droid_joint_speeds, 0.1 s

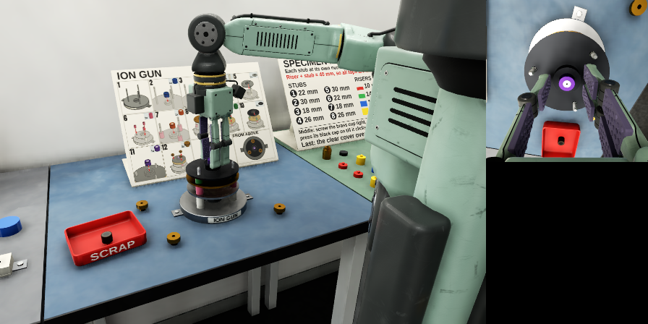R joints 41 108 -79 107 110 -95 -42, 667 122 126, 0 0 -100, -94 -35 0, 41. Torso joints 597. Base. Camera -15 299 418, 86 -31 -40, -34 -94 1

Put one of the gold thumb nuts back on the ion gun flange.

[0.06, 0.01, 0.16, -0.01, 0.06, -0.14, -0.27, 0.73, 0.000, 0.000, 0.000, 0.00]
